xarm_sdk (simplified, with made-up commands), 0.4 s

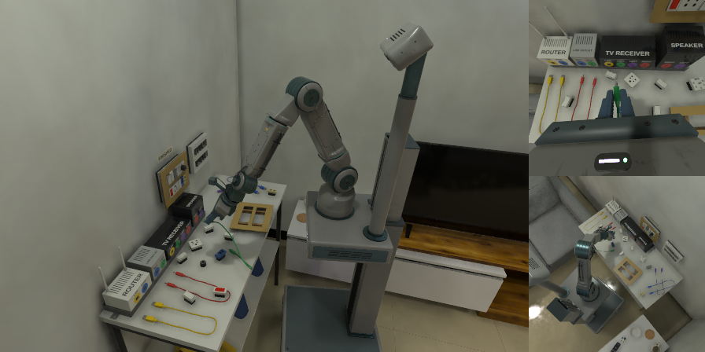R 544 177 208, 62 -3 -78, -6 -100 0, 11. Camera 262 1116 961, 7 -86 -51, -100 -9 1
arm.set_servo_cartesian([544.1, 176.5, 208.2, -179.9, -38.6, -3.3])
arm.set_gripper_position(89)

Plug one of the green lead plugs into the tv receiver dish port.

arm.set_servo_cartesian([590.0, 170.0, 114.2, -179.6, -38.7, -7.2])
arm.set_gripper_position(3)
